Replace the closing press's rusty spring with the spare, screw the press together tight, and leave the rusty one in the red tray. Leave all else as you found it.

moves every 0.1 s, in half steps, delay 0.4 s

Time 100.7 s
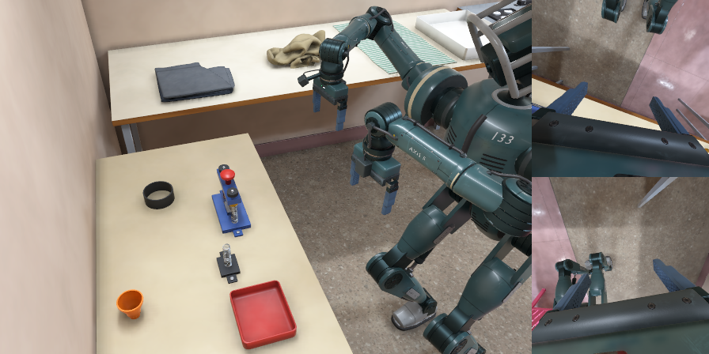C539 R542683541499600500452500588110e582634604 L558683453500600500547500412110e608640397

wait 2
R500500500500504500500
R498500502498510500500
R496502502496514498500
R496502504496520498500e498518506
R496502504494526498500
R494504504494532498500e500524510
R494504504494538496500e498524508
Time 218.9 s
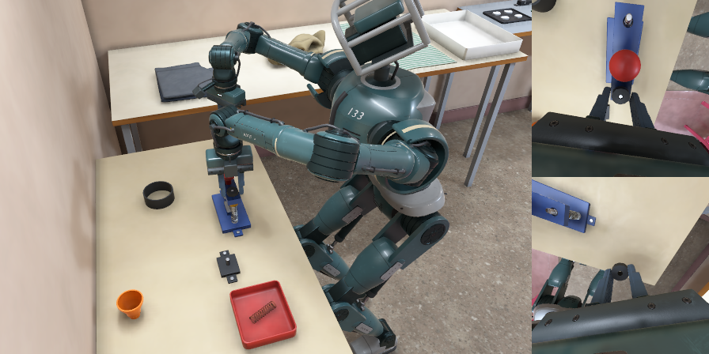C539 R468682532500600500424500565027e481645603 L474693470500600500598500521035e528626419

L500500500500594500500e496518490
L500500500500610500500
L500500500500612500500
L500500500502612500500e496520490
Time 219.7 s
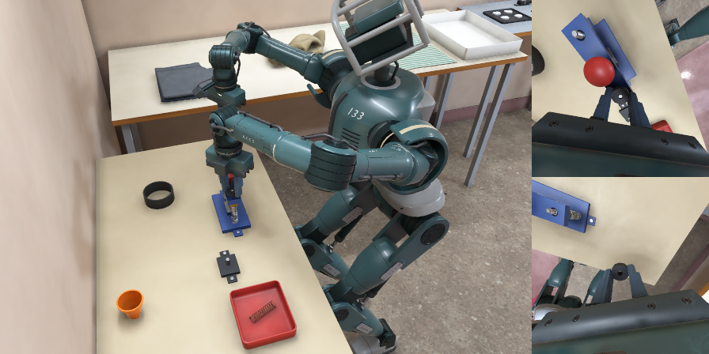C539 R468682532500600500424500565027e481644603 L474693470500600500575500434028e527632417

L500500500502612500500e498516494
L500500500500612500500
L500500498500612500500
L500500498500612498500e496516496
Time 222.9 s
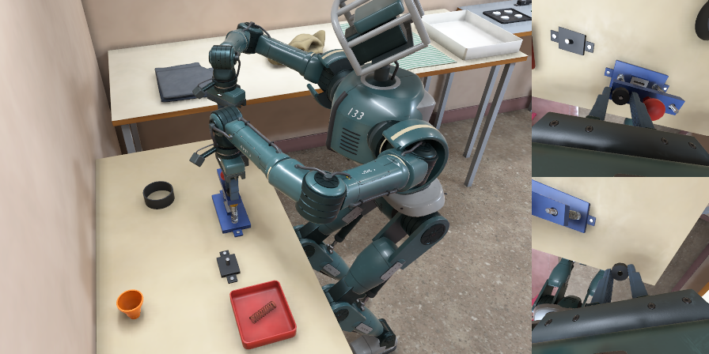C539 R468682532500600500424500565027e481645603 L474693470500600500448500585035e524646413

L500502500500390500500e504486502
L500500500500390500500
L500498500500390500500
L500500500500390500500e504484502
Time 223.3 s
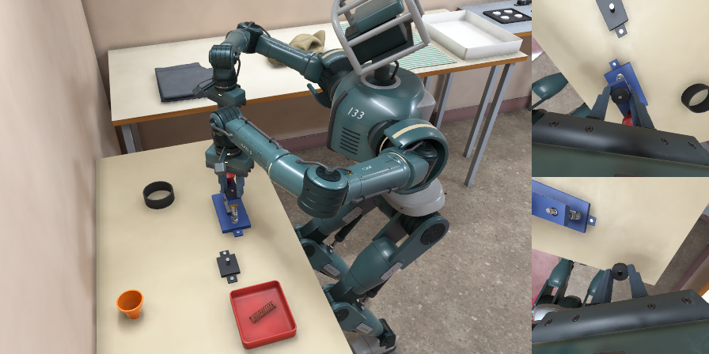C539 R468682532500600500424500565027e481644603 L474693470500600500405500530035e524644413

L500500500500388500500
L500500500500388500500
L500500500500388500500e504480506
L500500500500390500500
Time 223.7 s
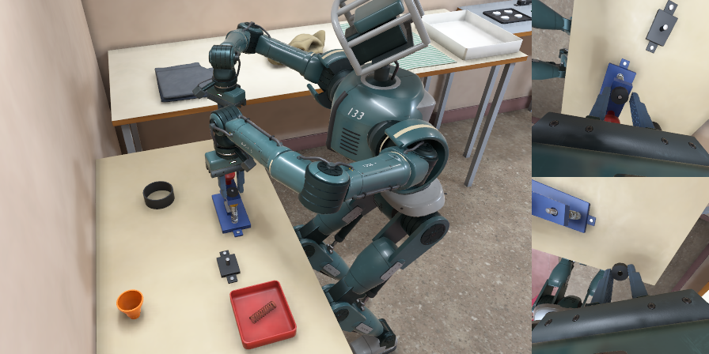C539 R468682532500600500424500565027e481645603 L474693470500600500413500451035e525642414

L500500500500388500500
L500500500500390500500e504482506
L500500500500388500500
L500500500500390500500
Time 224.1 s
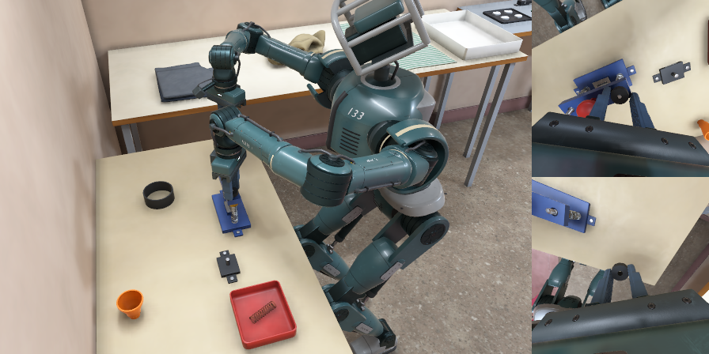C539 R468682532500600500424500565027e481645603 L474693470500600500488500401035e526637415

L502500500500390500500e506476508
L500500500500390500500
L500500502500390500500
L500500500500388500500e506478510
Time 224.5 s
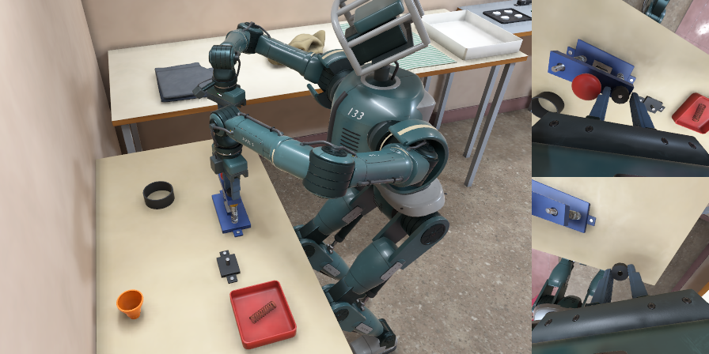C539 R468682532500600500424500565027e481645603 L474693470500600500556500417035e526634416

L500498500500394500500
L500498500500428500500
L500500500500466500485
L500502500500494500500
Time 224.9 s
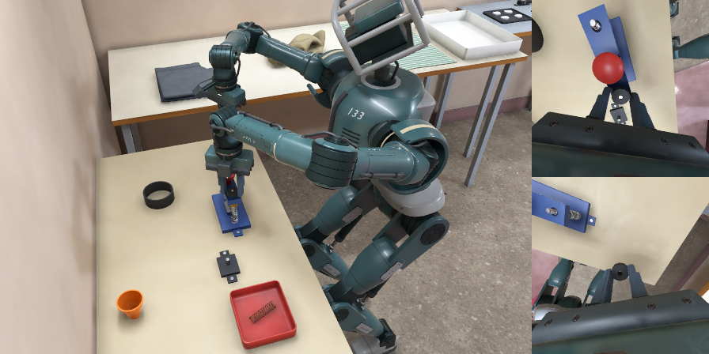C539 R468682532500600500424500565027e481645603 L474694470500600500600500496035e528628418

L500502500500518500500
L500502500500556500500e498508496
L500502500500592500500
L500502500500610500500
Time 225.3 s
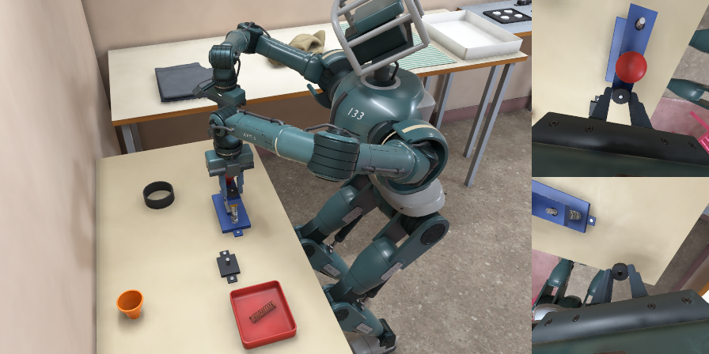C539 R468682532500600500424500565027e481645603 L474693470500600500596500529028e528626419

L500502500500612500500e494522490
L500502500500614500500
L500502500500614500500
L500500500502612500500e498518492
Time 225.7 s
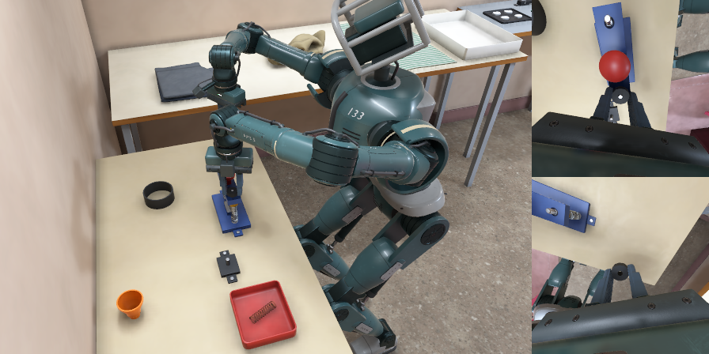C539 R468682532500600500424500565027e481645603 L474693470500600500598500481028e528628418

L500500500502614500500
L500500500500612500500
L500500500500612500500e496518494
L500500500500612500500
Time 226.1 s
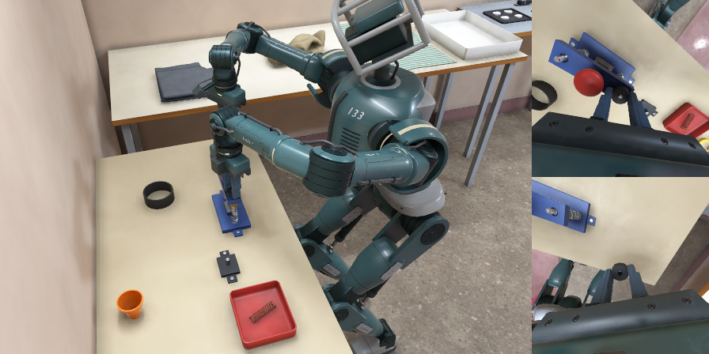C539 R468682532500600500424500565027e481644603 L474693470500600500543500409028e526634416

L500500498500612500500e498516494
L500500498500612498500
L500500498500612498500e496514498
L500500498500612500500
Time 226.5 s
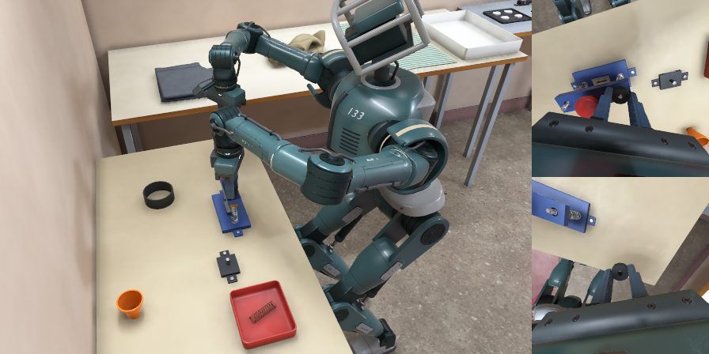C539 R468682532500600500424500565027e481644603 L474693470500600500461500408028e525638415

L500500498500610500500
L500500498500612500500e498512498
L500500498500612500490
L500500498500612500500
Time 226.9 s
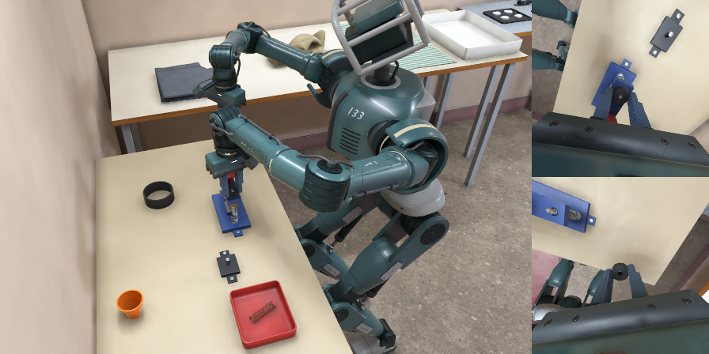C539 R468682532500600500424500565027e481644603 L474694470500600500406500467028e525642414

L500500498500614500500e496510500
L498500498500612500500
L498500498500614500500
L498500498500614500500e498508500
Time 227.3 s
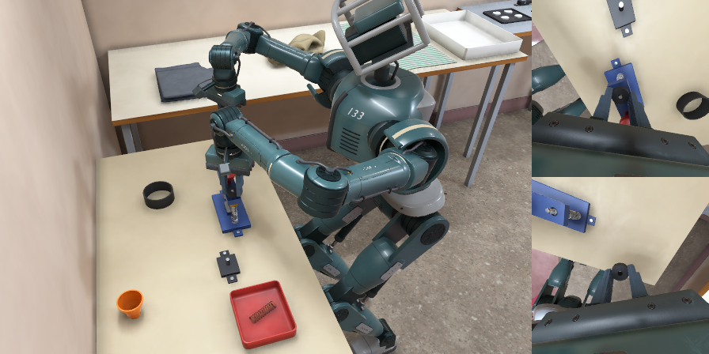C539 R468682532500600500424500565027e481645603 L474694470500600500412500547028e524645413

L498500498500610500500
L498500498500610500500
L498500498500604500500
L498500498500568500500e500502500
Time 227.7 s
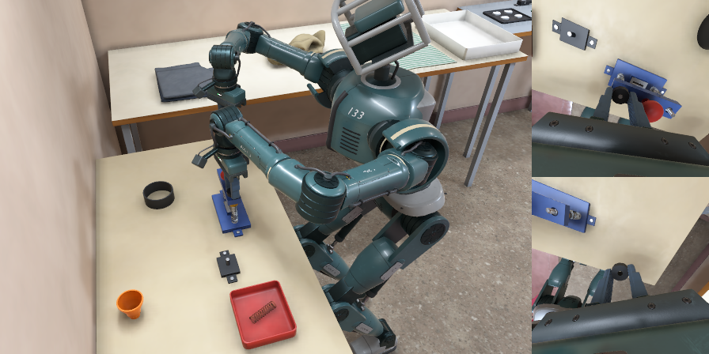C539 R468682532500600500424500565027e481644603 L474694470500600500477500597028e523647413

hold
hold
hold
L498500500500492500510
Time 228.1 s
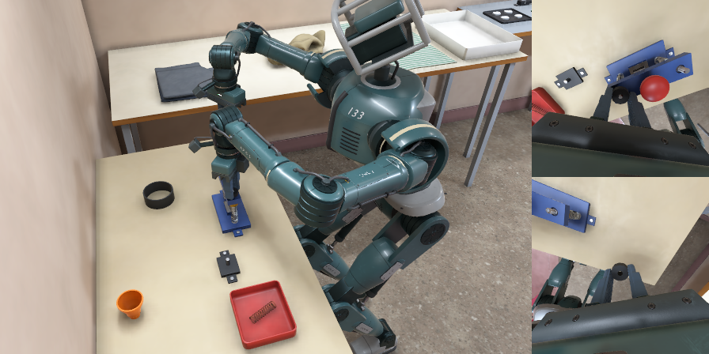C539 R468682532500600500424500565027e481644603 L474694470500600500542500591028e523650413

L498500500500478500507
L498500500500442500500
L500500500500408500500
L500500500500392502500e504484500
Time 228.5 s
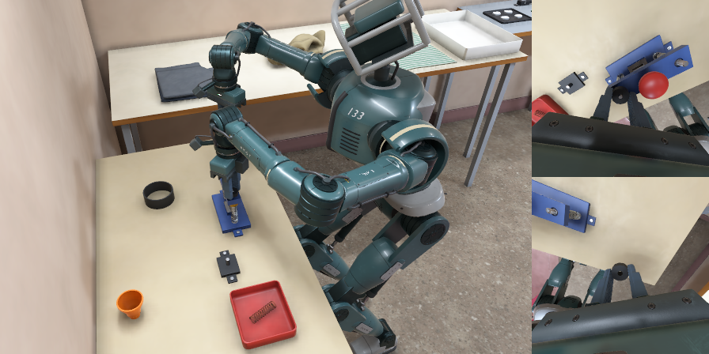C539 R468682532500600500424500565027e481644603 L474694470500600500544500590028e523649413

L500500500500390500500
L502500500500390500500
L500500500500388500500e502488502
L500500500500390500500
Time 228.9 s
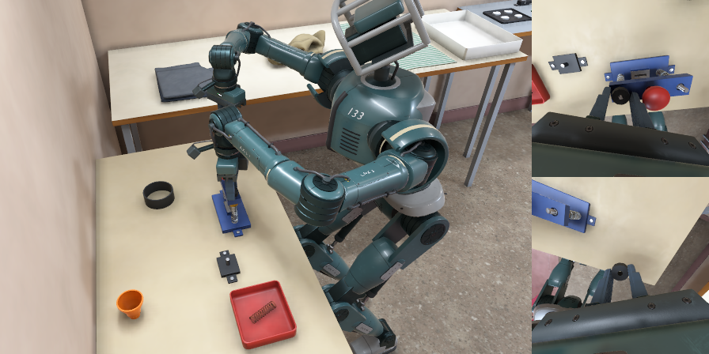C539 R468682532500600500424500565027e481644603 L474694470500600500487500599035e523648413

L500500500500388500500
L500500500500390500500e502486502
L500500500500388500500
L500500502498390500500
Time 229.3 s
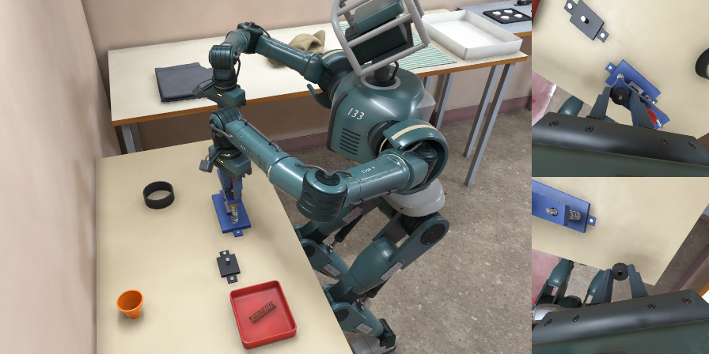C539 R468682532500600500424500565027e481645603 L474694470500600500424500565035e524646413

L500500502500390500500e504480504
L500500500500390500500
L502500498500388500500
L500500500500390500500
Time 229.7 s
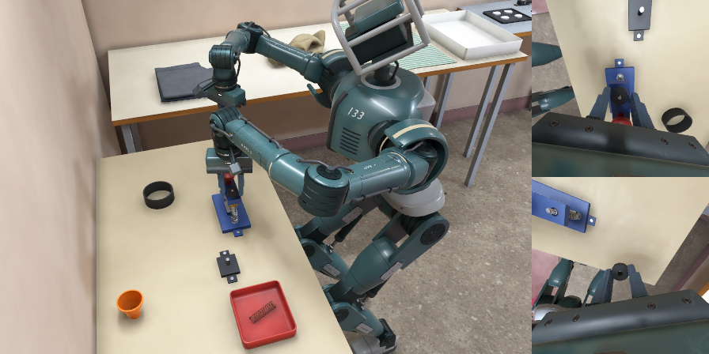C539 R468682532500600500424500565027e481644603 L474694470500600500401500489035e524643413

L500500500500390500500e504482504
L500500500500390500500
L500500500500390500500
L500500500500388500500e504480506
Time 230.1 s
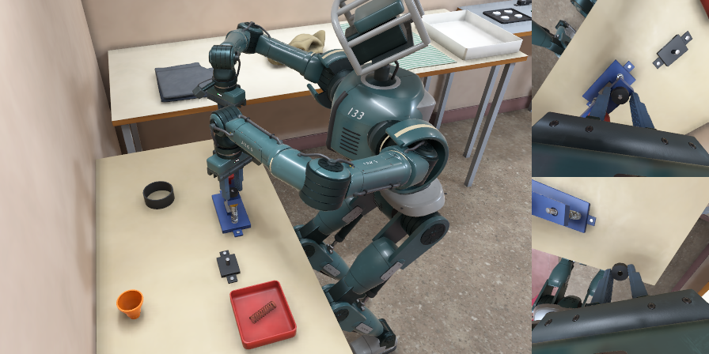C539 R468682532500600500424500565027e481644603 L474694470500600500449500414035e525639414

L500500500500390500500
L500500500500390500500
L500500500500390500500e506478508
L500500500500388500500
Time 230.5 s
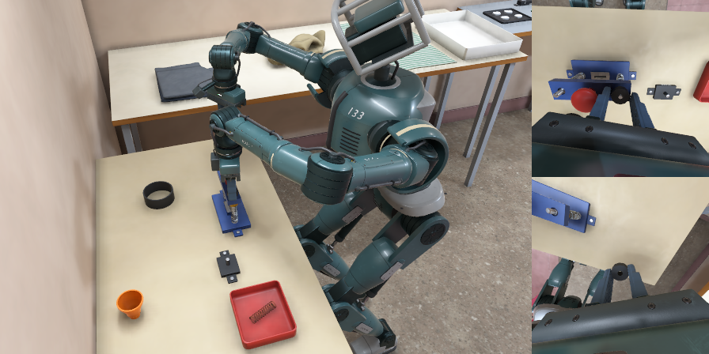C539 R468682532500600500424500565027e481644603 L474694470500600500529500404035e526635415

L500498500500390500500
L500500500500388500500e506476510
L500500500498396500500
L500500500498426500500
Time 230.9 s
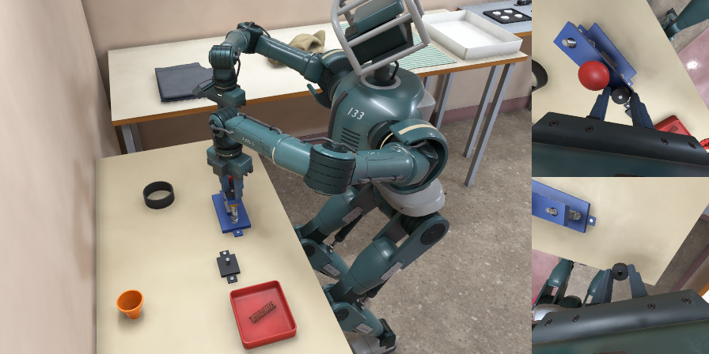C539 R468682532500600500424500565027e481644604 L474694470500600500584500446035e527632416

L500500500500464500479
L500500500500494500500
L500500500500518500500
L500500500500554500500
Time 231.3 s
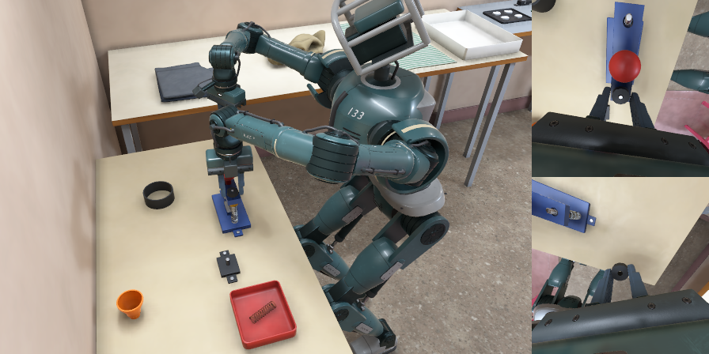C539 R468682532500600500424500565027e481644603 L474694470500600500598500521035e528627419

L500500500502586500500e498516492
L500500500502602500500
L500500500500604500500
L500500500500606500500e496518490
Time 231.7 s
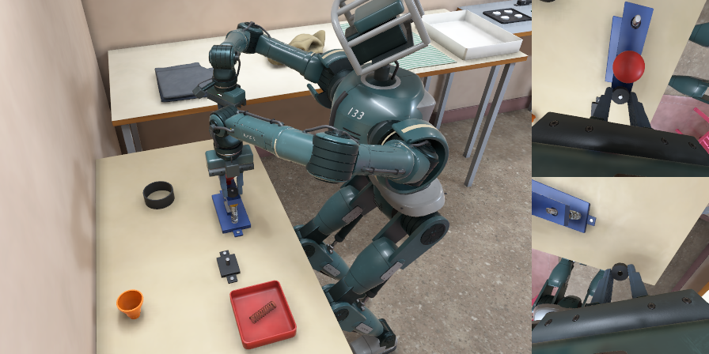C539 R468682532500600500424500565027e481644603 L474694470500600500599500512028e528628418

L500500500502604500500
L500500500502606500500
L500500500502604500500e498516494
L500500500502604500500
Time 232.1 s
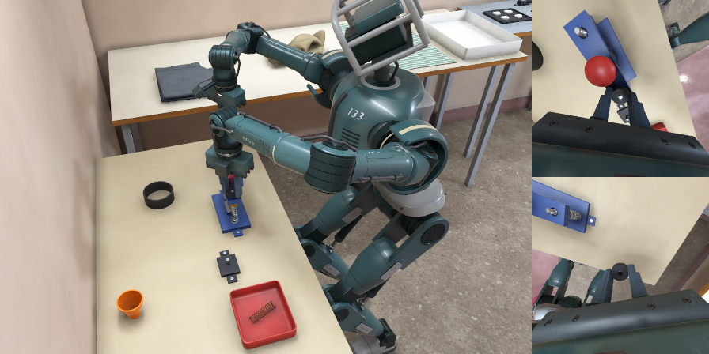C539 R468682532500600500424500565027e481644603 L474694470500600500580500440028e527632417

L500500500502604500500
L500500500502604500500e498516494
L500500498502606500500
L500500498502604500500
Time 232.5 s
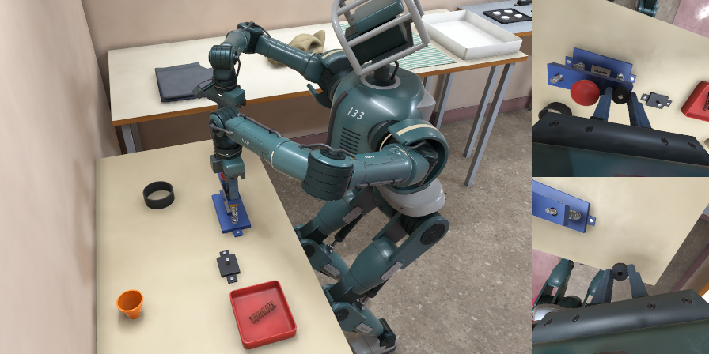C539 R468682532500600500424500565027e481644604 L474694470500600500523500403028e526635416

L500500498500604500500e498514496
L500500498500598498500
L500500498500592498500
L500500498500580500500e500504498
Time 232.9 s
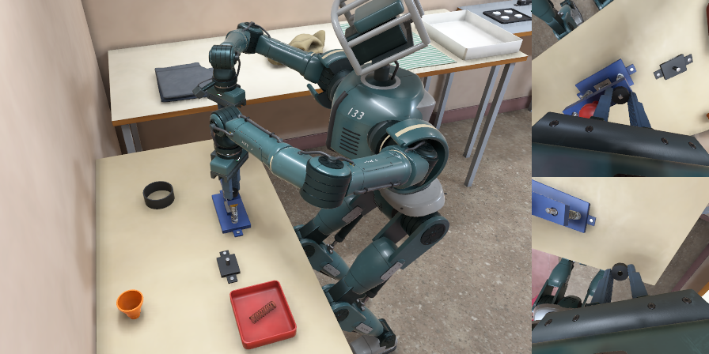C539 R468682532500600500424500565027e481644603 L474694470500600500448500415028e525639414

L500500498500572500500
L500500498500562500500
L500500498500552500500
L500500498500532500500
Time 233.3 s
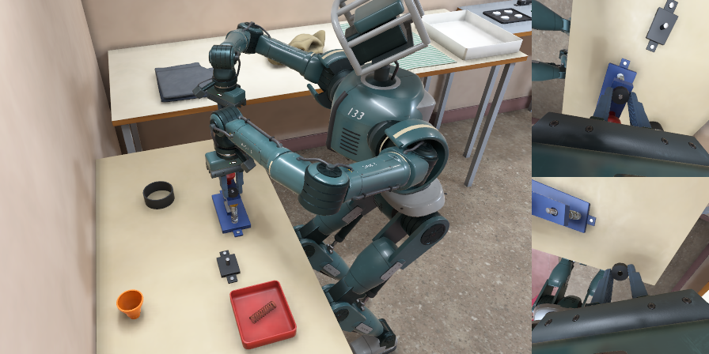C539 R468682532500600500424500565027e481645603 L474694470500600500405500469028e524642414

hold
hold
L500500498498502500510
L500500498498502500508
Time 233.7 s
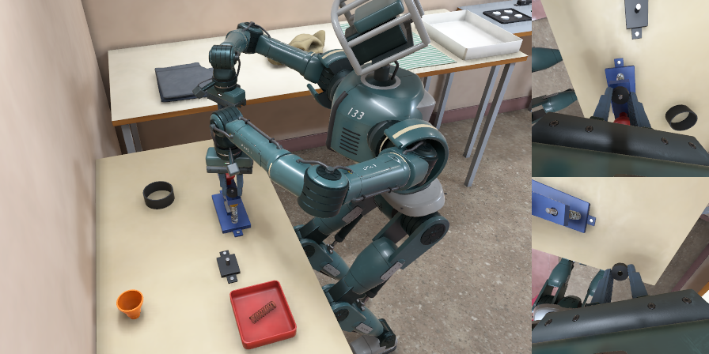C539 R468682532500600500424500565027e481644603 L474694470500600501400500510028e524644413

hold
hold
L500498500
L500490500
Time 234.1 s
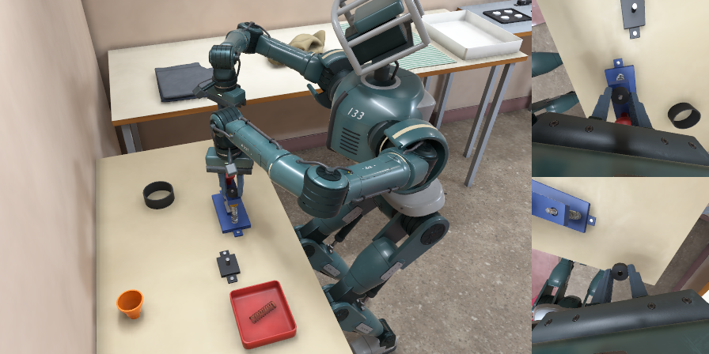C539 R468682532500600500424500565027e481644603 L474694470500600500401500511035e524644413

L500480500
L500462500
L504450494500500500506
L519454473
L532464452500500500514e540484462
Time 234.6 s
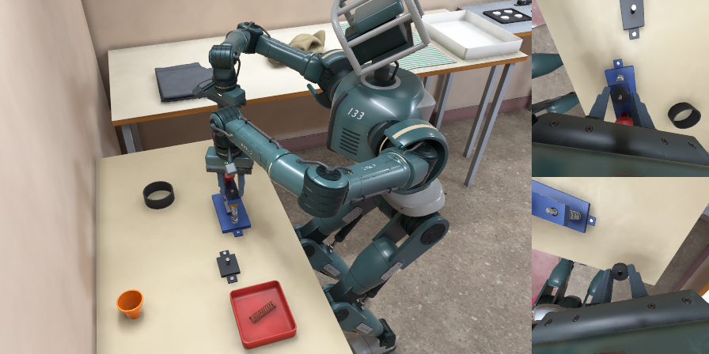C539 R468682532500600500424500565027e481644603 L474693470500600500401500511036e524643414

L545478432e556492447
R500500498 L554486421500500500508e567506437
R500500490500498500500 L558490415e573510439
R501502478500496500500 L556490417500500498507e574512445
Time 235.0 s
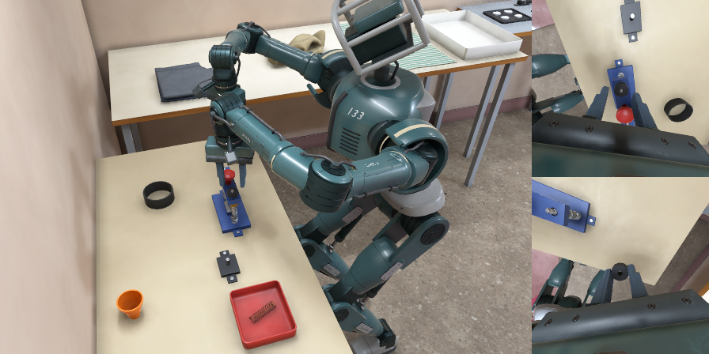C539 R468682532500600500424500565027e481644603 L477683466500600500401500512046e529639410

R500504458500492500500 L551492426e568512455
R497506436500486500500 L543492436500500498504e560510465
R496510416500482500500 L536494446
R496512404500480500500 L528496459
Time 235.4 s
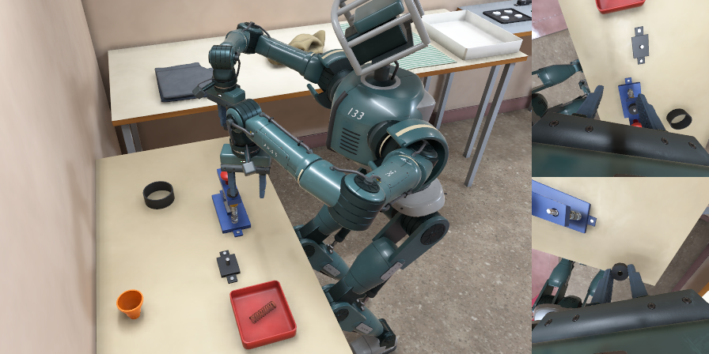C539 R468682531500600500424500564027e481644603 L486680451499600500401499512058e540640400

R496510406500482500500e484494413 L519496473
R496508416498484502500e490494420 L511498483
R497506432498486502500e495496436
R498506448498490500500 L500500498
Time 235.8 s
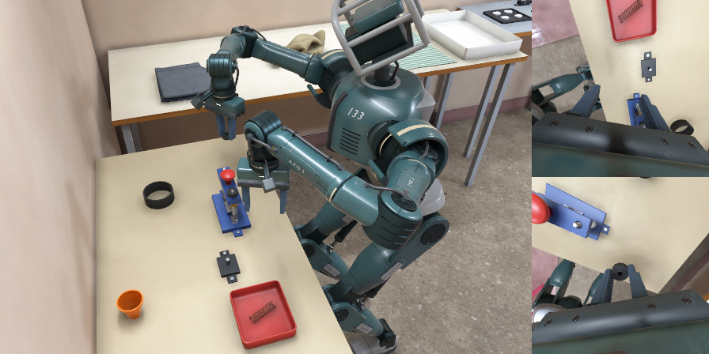C539 R468684515500600500417500556027e475644585 L497678436500600500401500512069e556643391

R499504468500494500500
R499502482500496500500
R500502492
R500500496
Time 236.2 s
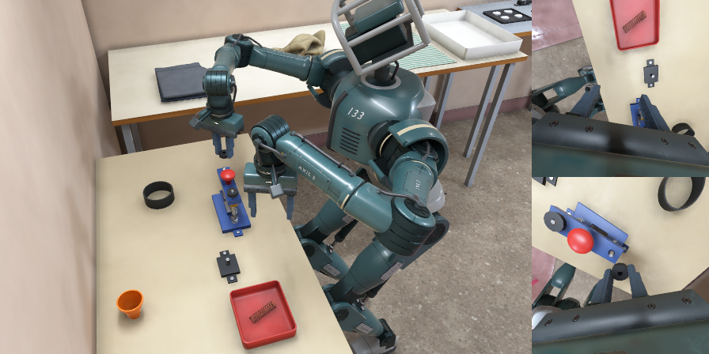C539 R467685499500600500411500546027e474643571 L499678433500600500401500512069e558643390

R500500498
hold
hold
hold
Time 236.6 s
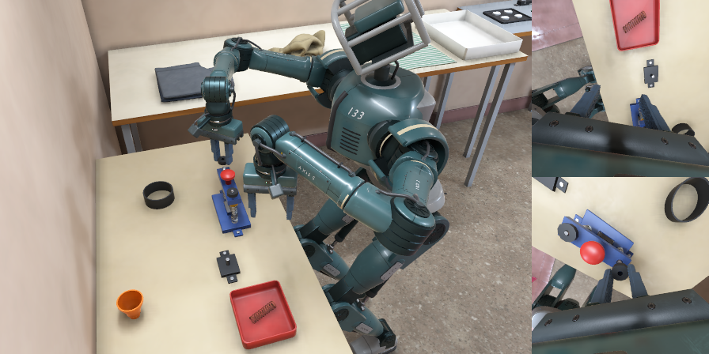C539 R467686495500600500410500543027e474643568 L499678433500600500401500512069e558643390

hold
hold
hold
R502498500
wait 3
R500506502
R500512502
